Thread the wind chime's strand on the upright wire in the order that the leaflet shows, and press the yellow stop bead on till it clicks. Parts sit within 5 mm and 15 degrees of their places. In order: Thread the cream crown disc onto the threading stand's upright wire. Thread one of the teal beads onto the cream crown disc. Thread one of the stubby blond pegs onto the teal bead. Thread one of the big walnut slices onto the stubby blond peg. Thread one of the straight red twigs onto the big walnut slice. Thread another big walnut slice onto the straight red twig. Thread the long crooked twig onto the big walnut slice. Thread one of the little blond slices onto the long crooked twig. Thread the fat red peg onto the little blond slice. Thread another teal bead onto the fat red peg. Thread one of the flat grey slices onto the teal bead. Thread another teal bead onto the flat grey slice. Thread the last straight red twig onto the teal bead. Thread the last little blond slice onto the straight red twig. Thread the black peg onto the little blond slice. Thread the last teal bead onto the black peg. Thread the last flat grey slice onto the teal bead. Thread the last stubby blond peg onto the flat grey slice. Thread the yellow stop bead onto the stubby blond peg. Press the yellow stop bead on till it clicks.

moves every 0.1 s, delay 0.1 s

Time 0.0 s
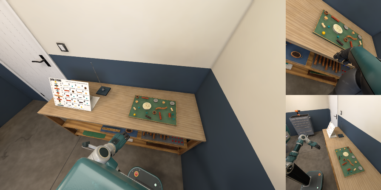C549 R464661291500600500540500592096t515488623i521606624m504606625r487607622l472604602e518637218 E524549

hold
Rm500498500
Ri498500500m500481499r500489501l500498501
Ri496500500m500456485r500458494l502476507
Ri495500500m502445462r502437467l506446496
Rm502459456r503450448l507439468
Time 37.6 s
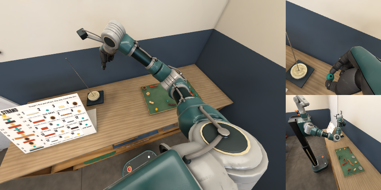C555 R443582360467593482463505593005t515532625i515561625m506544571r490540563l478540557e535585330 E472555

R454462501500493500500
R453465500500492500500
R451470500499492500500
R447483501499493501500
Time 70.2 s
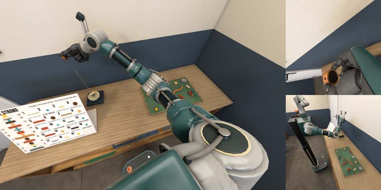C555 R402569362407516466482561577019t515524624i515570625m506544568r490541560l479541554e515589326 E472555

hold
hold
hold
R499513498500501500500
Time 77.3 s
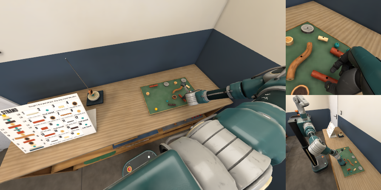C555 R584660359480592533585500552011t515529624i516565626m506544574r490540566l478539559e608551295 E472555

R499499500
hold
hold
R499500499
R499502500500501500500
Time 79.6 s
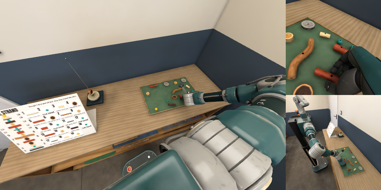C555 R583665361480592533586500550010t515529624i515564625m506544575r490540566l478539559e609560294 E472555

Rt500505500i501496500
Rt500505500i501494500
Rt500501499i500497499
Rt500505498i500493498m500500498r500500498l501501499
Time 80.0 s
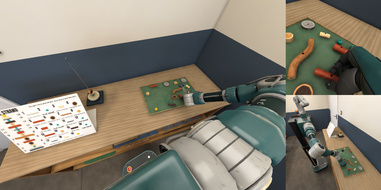C555 R583665361480592533586500550005t515533625i516561626m506543574r490540566l478539559e609560294 E472555

Rt501506498m500500497r500500497l501501497
Ri501496499m500500497
Rt500505499m500500497r500500497l500500498
Rm500500497l500501498
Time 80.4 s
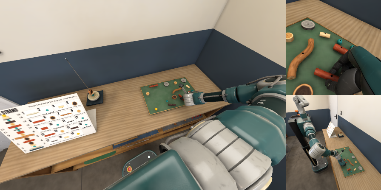C555 R583665361480592533586500550004t515533624i516560626m506544572r490540563l479540557e609560294 E472555

Rt500505499m500500497r500501498
R499490499
R498473499
R490461499500497499500
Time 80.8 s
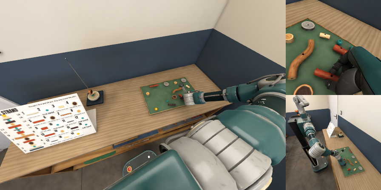C555 R582663361480592533586500550004t515533624i516560626m506544569r490541561l479541555e609559294 E472555

R476461499500493499500
R463466499501490500500
R455469500501488500500
R450471500500486500500
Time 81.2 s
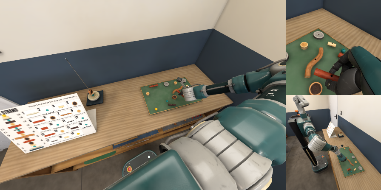C555 R572648360478592532581499559004t515533624i516560626m506544568r490541561l479541555e607545297 E472555

R448471501500485500500
R447471501501485501500
R447471500501486501500
R448471499500486500500
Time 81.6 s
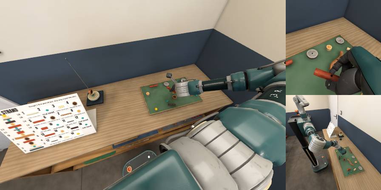C555 R551636361472592527567499574004t515533624i516560626m506544568r490541561l479541555e608546296 E472555

R448471500501486500500
R447471501501486501500t502505499i500496499
R447472501501486501500t502506499i500495499
R447471500501485500500m500500499r500501499l500500499
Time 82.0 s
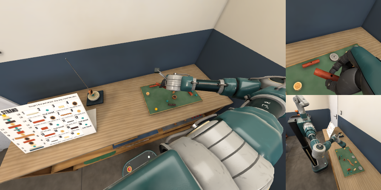C555 R530624361467592522552498586004t516533625i516561626m506544568r490541561l479541555e608563295 E472555

R447471500501485500500t501506498i501494498r500501498
R447471501501485500500t500506498m500500498
R447471500500486500500m500500499
R448471500500486500500
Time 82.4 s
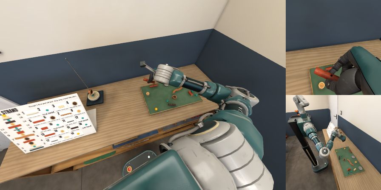C555 R509612361464592515533497594004t516533624i516560626m506544567r490542559l478541554e597585301 E472555

R448471500501486500500t500504499i500496499
R448471500501486500500m500500501
R448470500501486501500t500505499r500500501
R447470500501486501500e455498527
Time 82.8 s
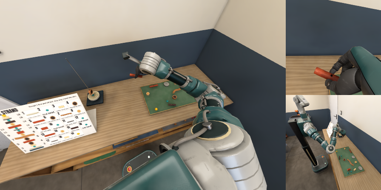C555 R488601361462592508514497599004t516533624i515561626m506544567r490542559l478541554e578594313 E472555

R447471500501486501500
R448471500501485500500
R448471499500485500500
R448470499500486500500
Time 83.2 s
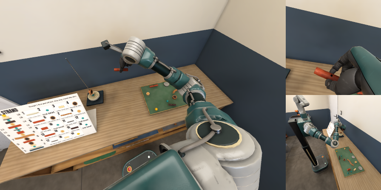C555 R467589361461592501493496600004t516533625i515561626m506544568r490542560l478541554e559592324 E472555

R448470499501486501500
R448470500501486501500
R448471500501486501500
R447470500501486500500t500506498i501494498
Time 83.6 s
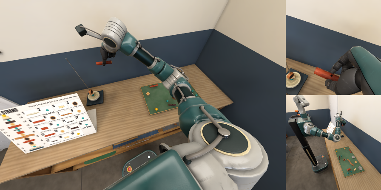C555 R446577361462592493473496596004t516533625i515561626m506544568r490542560l478541554e539586330 E472555

R447471500501486500500m500500499r500500499
R448473500501486501500
R450477500501486501500
R450485500501487501500e461476496
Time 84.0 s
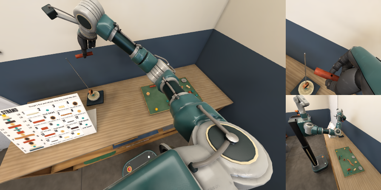C555 R425566361464592486454496589004t516533624i516560625m506544567r490542560l478541554e520575332 E472555

R446496500501487501500e461480492
R450507500501490501500
R461514499501493500500
R478513499
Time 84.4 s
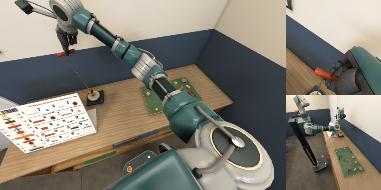C555 R404565361467592481440495580004t516533624i516560625m506544567r490542559l478541554e504566329 E472555

R492507500500499501500
R499502499t500505499
Ri500496499
Rm500500501
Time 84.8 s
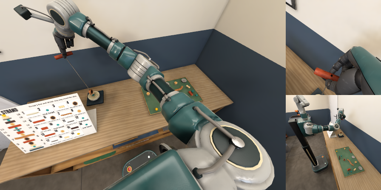C555 R401567361467592480438495578004t516533624i516560625m506544567r490542559l478541554e500566328 E472555

Rr500500501
Ri501495499
hold
R499500498
